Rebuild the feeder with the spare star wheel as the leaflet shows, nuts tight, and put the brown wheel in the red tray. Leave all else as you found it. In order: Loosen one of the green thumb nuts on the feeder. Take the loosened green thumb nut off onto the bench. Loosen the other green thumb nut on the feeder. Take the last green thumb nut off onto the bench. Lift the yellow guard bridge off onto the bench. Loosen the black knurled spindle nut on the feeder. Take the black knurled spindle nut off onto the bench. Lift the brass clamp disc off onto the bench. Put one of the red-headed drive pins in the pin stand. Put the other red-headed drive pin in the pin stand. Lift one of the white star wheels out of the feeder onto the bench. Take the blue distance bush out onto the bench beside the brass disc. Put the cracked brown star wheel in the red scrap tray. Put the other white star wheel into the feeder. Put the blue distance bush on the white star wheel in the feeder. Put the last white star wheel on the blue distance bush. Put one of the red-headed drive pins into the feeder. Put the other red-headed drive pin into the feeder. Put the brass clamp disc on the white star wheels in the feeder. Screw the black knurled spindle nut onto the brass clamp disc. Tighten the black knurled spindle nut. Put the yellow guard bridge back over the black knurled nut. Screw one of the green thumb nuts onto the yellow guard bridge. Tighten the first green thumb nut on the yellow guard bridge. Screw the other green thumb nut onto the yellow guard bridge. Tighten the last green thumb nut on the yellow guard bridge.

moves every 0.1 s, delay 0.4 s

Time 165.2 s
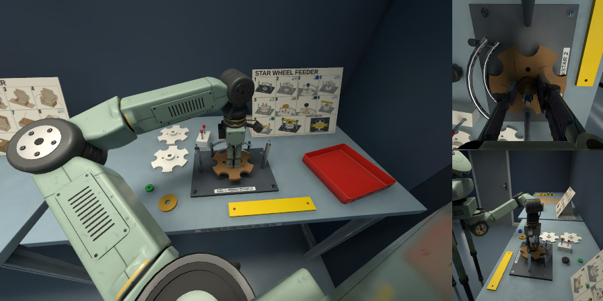C544 R508596344500600500508500400036e430549302 E475543

R501475500
R503470500
R509467500
R524469499
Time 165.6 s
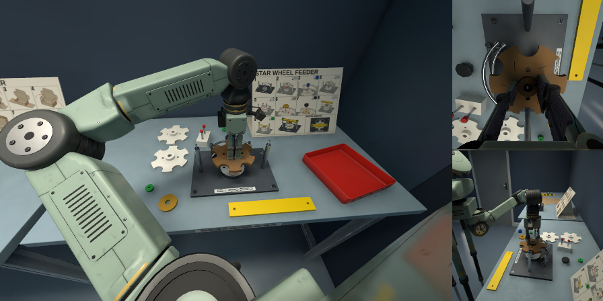C544 R508586344500600500508500400036e431544301 E475543

R540476499
R555486499e541494532
R565495498e548499536
R567500499e552504536
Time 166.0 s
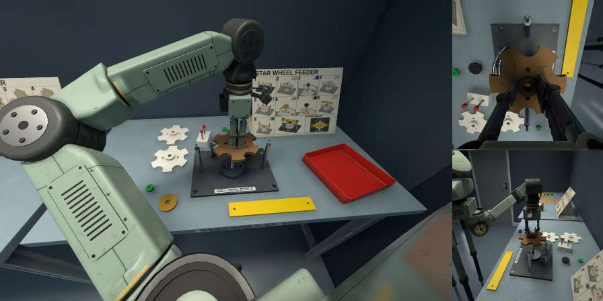C544 R511573344500600500508500400036e435539301 E475543

R568500498e555504532
R568501498e557501525
R568506499
R566513499
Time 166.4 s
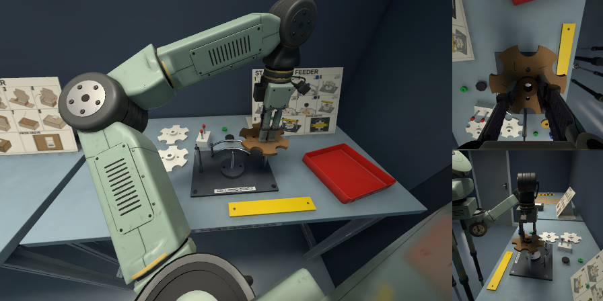C544 R535568343499600499508499400036e452534312 E475543

R565519499e556516517
R563523499e556523516
R562525499
R562525499
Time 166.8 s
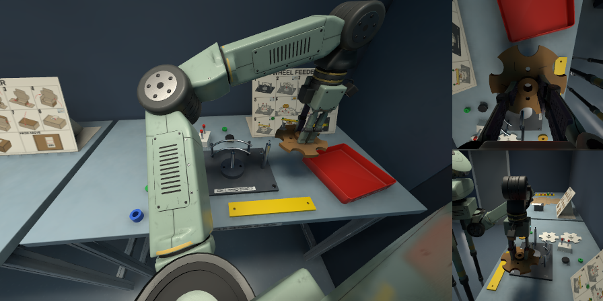C544 R563570343499600499508499400036e476534323 E475543

R561526499
R555527500
R542527500
R524526500
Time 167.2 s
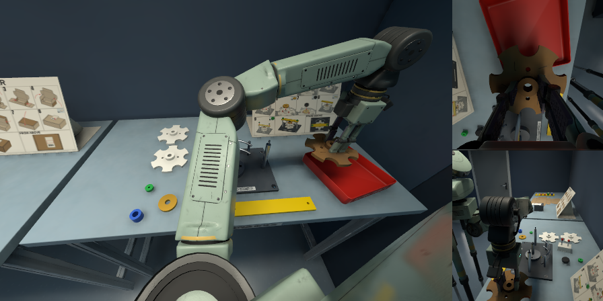C544 R590579342499600499508499400036e501541328 E475543

R510520501
R502511502
hold
hold
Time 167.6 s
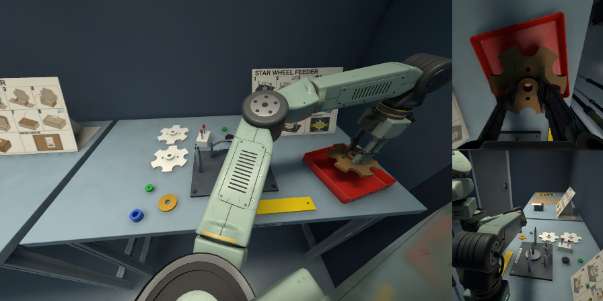C544 R611591341499600499508500400036e523547326 E475543

hold
R500510501
R501520501500500499500
R501527502
R501525502
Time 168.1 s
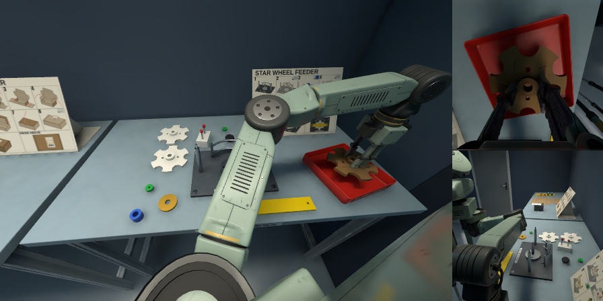C544 R613595341500600500508500400036e525550327 E475543

R501520501
R501513500
R501505500
hold
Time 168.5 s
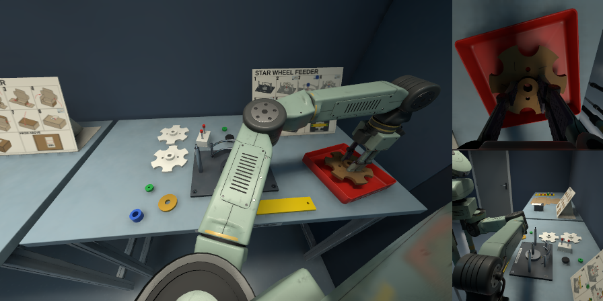C544 R613602342501600500508500400036e524553329 E475543

hold
hold
R500500500500500500513
hold
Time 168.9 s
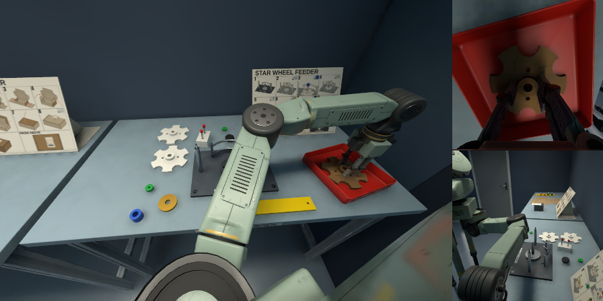C544 R613608342501600500508500400036e524556330 E475543

hold
hold
R500495500
R499486500
R493478502
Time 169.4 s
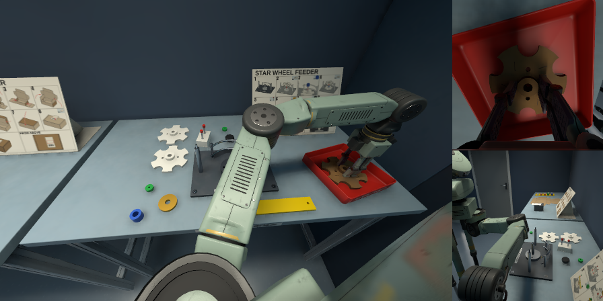C544 R613608342501600500508500400044e524556330 E475543

R483474505
R469478511
R454486516500501501500
R443491520
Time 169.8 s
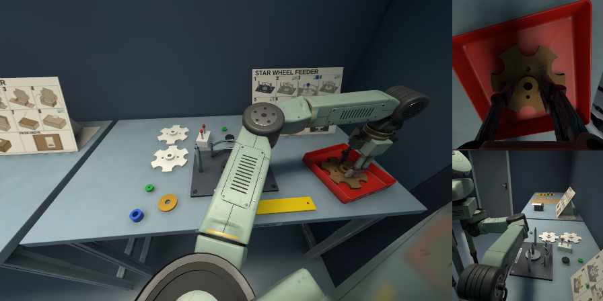C544 R613606342501600500508500400049e524555329 E475543

R438493522
R436494522
R437494521
R437493521
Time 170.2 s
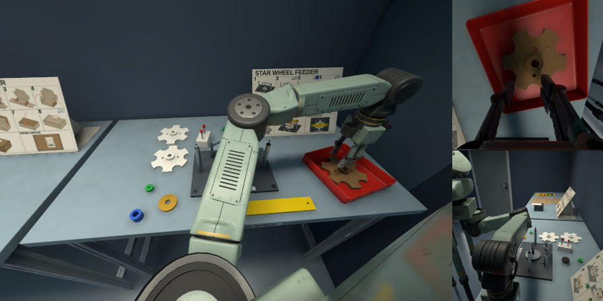C544 R601597347500600500507500400049e513550331 E475543

R437493522
R437494521499501500500
R438494521
R437493522
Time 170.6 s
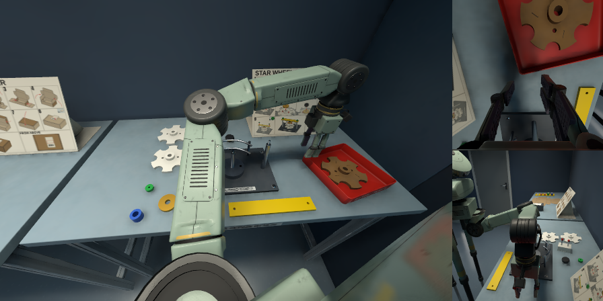C544 R575594356500600501507501400049e489548332 E475543

R439493521500500501500
R438494521
R438494521
R437495522500501501500
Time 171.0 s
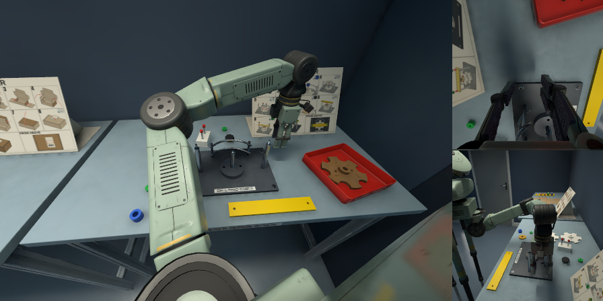C544 R548591365501600500506500400049e467549328 E475543

R438498521
R438500521
R438501521
R437502522
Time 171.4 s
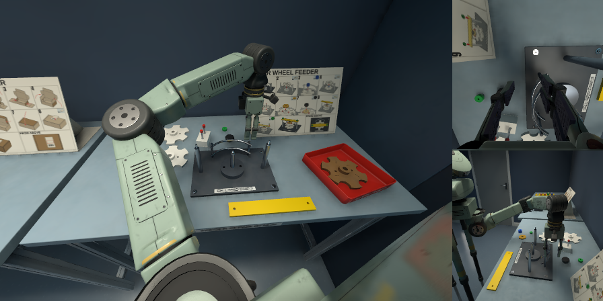C544 R522588374501600500506500400049e452550321 E475543

R437502522
R437502522
R439502521501501501500
R438506521
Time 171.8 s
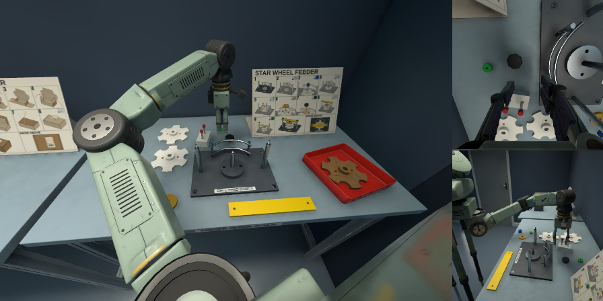C544 R495588383501600500505500400049e441552315 E475543

R439511521
R443517520
R449521518
R464522513
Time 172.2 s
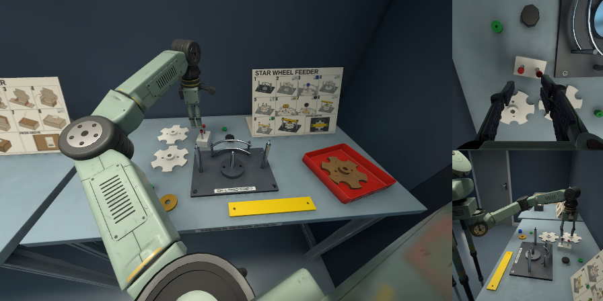C544 R468589392501600500504500400049e437554312 E475543

R479523508
R493518504
hold
hold
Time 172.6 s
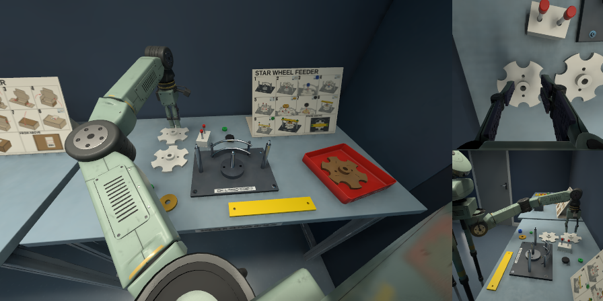C544 R444595400501600500504500400049e437557313 E475543

R501499500500501500500
hold
R500500501500500500500
hold
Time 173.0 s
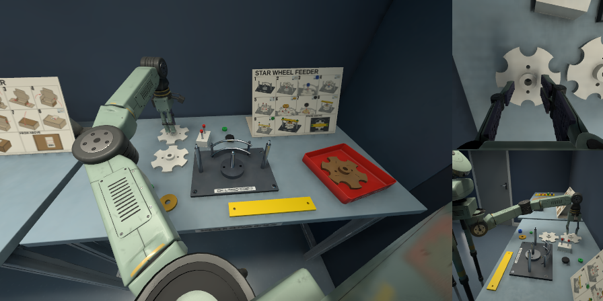C544 R439602402500600500504500400049e437561314 E475543

R500500500
hold
hold
hold
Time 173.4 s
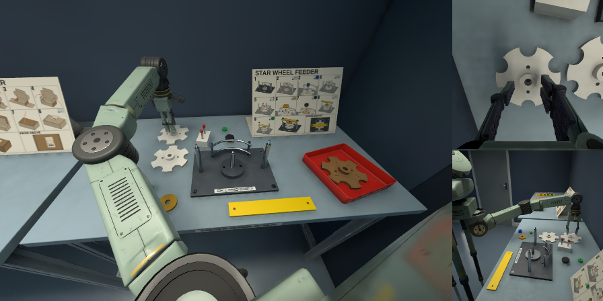C544 R439602402500600500503500400049e437561314 E475543

R499509499
R498518498
R498520498
R500514500
R500507500
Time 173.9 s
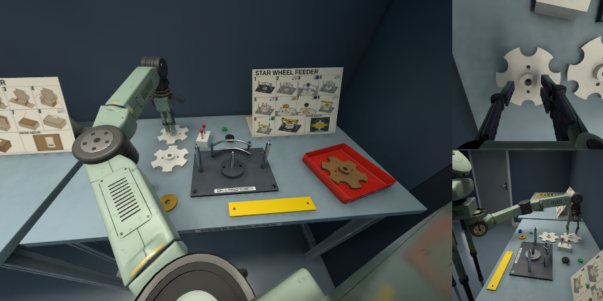C544 R439602402500600500503500400049e437561314 E475543

hold
hold
hold
R500500500500500500460
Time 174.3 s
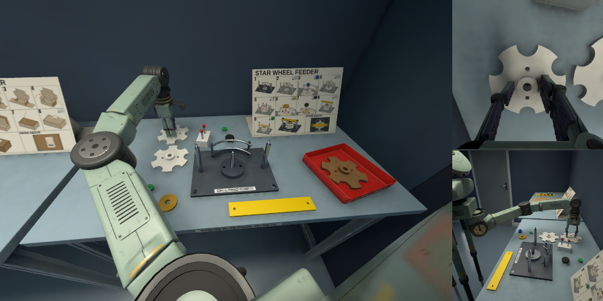C544 R438609402500600500503500400049e434564313 E475543

R500500500500500500460
R500500500500500500460
R500500500500500500460
R500500500500500500461
hold
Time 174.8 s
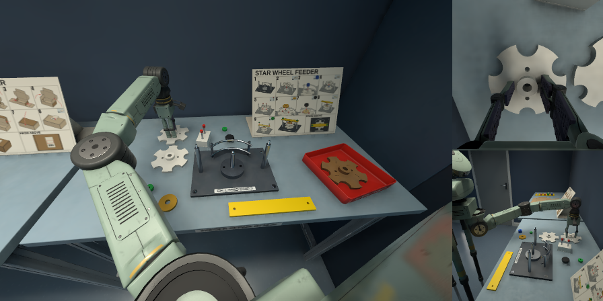C544 R438609401500600500503500400048e434565313 E475543

hold
hold
R501498500
R501492500
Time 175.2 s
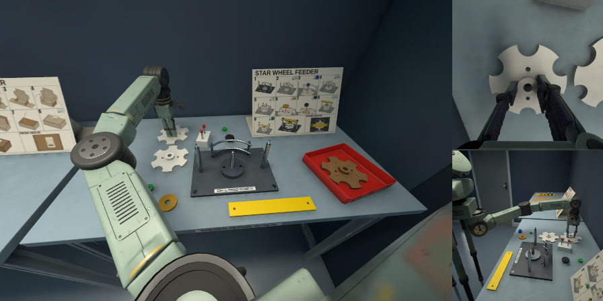C544 R438609401500600500503500400036e434565313 E475543

R503482498
R510470491
R519461484
R529457477500499500500
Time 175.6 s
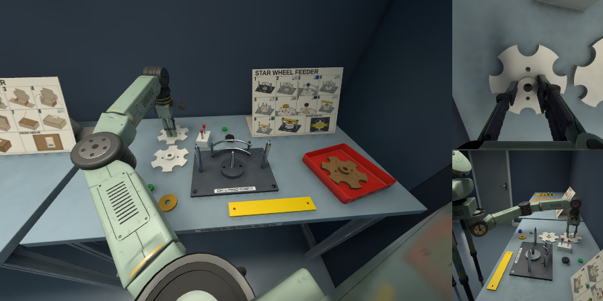C544 R438609401500600500503500400036e434565312 E475543

R537458471e494472483
R541463466e494473481
R543468464e495478483
R545471463499499499500
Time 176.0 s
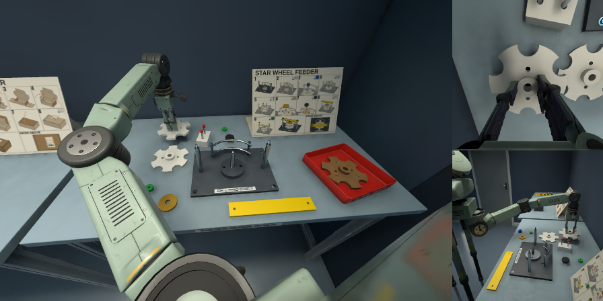C544 R444596397500600501504501400036e434559310 E475543

R546472463
R546473463
R548474462
R548481462499499499500
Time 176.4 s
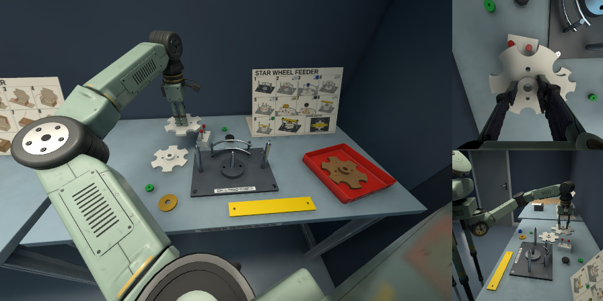C544 R461581383499600501504501400036e431549303 E475543

R549488461e504493500
R550495459
R549502460499499499500
R542512466
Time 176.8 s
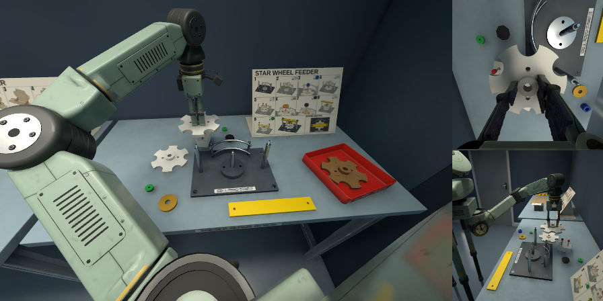C544 R481570367499600501505501400036e431541298 E475543

R532520475
R520524485
R509521493
R503513498
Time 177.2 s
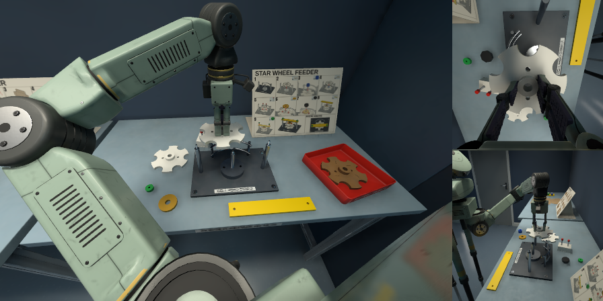C544 R501570350499600501507501400036e433537297 E475543

hold
hold
hold
hold
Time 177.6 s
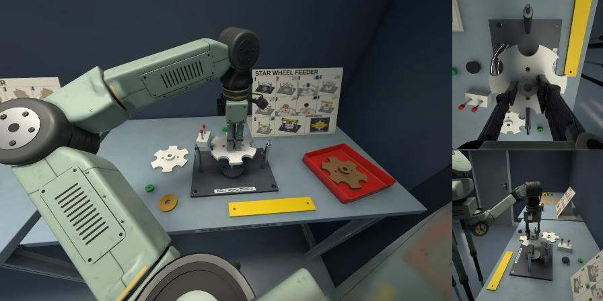C544 R508579344500600500507500400036e433539299 E475543

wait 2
R499500500
R499502500
R499504500500499501500
R500505500
R501504500
R500504500
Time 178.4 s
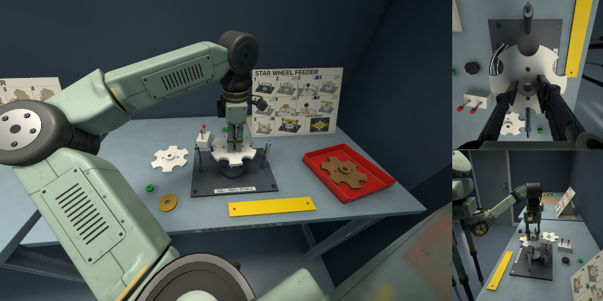C544 R508580344500600500507500400036e433539299 E475543

R500504500
R500505500
R500504500
R500504500
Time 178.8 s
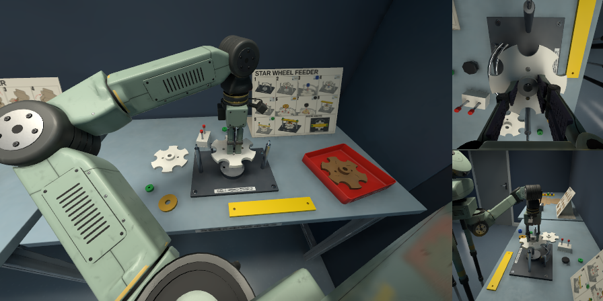C544 R508582345499600500508500400036e433540299 E475543

R500504500
R500504500
R500503500
hold
